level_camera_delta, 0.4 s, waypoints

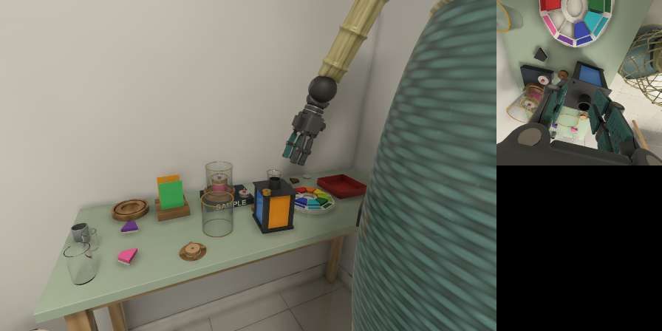R 162 247 763, -32 94 -10, 31 0 -95, 46. Base. Camera 474, 1 35 94, 100 -2 0

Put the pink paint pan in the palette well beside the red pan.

R370488432499464500500 B500500500
